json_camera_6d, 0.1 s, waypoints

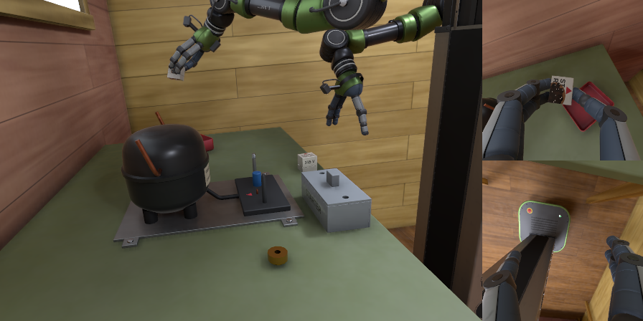R 312 -105 983, 8 94 32, -37 -28 89, 126, tips 0 -75 146, 12 74 147, -12 74 147. L -179 -265 965, -69 72 10, 12 -2 99, 25, tips 0 19 144, 12 -23 146, -12 -23 146. Base. Camera 1154, -8 -94 -32
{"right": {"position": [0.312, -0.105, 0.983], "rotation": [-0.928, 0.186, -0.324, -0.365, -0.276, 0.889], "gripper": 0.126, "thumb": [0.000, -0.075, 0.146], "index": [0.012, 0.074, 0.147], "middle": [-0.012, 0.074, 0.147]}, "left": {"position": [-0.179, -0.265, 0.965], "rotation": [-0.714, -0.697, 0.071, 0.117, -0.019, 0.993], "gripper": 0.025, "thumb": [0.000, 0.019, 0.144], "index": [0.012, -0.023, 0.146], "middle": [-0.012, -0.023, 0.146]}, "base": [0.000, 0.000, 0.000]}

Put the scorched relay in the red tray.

{"right": {"position": [0.312, -0.105, 0.983], "rotation": [-0.928, 0.174, -0.330, -0.368, -0.272, 0.889], "gripper": 0.126, "thumb": [0.000, -0.075, 0.146], "index": [0.012, 0.074, 0.147], "middle": [-0.012, 0.074, 0.147]}, "left": {"position": [-0.197, -0.285, 0.993], "rotation": [-0.856, -0.469, -0.217, -0.100, -0.261, 0.960], "gripper": 0.010, "thumb": [0.000, -0.010, 0.129], "index": [0.012, 0.006, 0.134], "middle": [-0.012, 0.006, 0.134]}, "base": [0.000, 0.000, 0.000]}
